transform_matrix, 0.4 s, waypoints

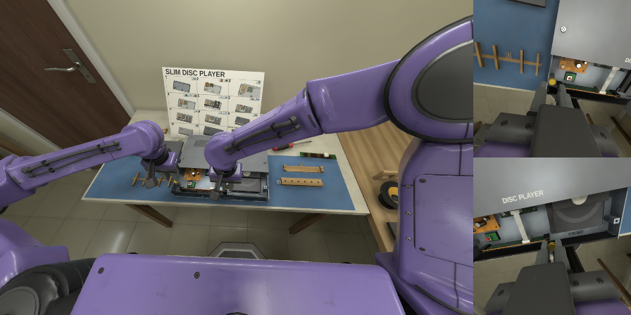R 353 43 75, 0 -1 -100, -3 -100 1, 14. L 376 243 85, 1 -1 -100, -3 -100 1, 24. Base. Head 2 55. Camera 121 4 588, 57 2 -82, 4 -100 0
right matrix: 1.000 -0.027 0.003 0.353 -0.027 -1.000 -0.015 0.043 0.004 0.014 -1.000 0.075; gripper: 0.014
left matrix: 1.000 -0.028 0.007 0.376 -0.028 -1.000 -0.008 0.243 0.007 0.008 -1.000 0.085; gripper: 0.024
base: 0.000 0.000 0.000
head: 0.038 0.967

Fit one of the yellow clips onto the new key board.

right matrix: 1.000 -0.027 0.006 0.351 -0.027 -1.000 -0.008 0.053 0.006 0.008 -1.000 0.067; gripper: 0.000
left matrix: 1.000 -0.028 0.003 0.376 -0.028 -1.000 -0.003 0.244 0.003 0.003 -1.000 0.082
base: 0.000 0.000 0.001
